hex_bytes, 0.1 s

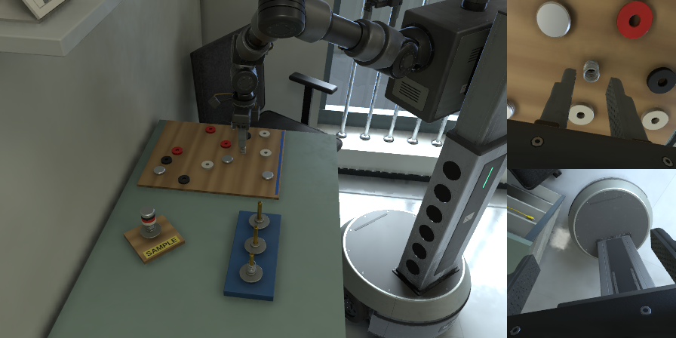R 419 541 1391, 0 100 0, 85 0 53, 110. L -12 777 1081, 0 100 0, 12 0 99, 31. Base. Camera 1616, 2 64 77, 100 -2 0

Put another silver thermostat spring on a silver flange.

80080080080080080000080280182F800800800B70800800800
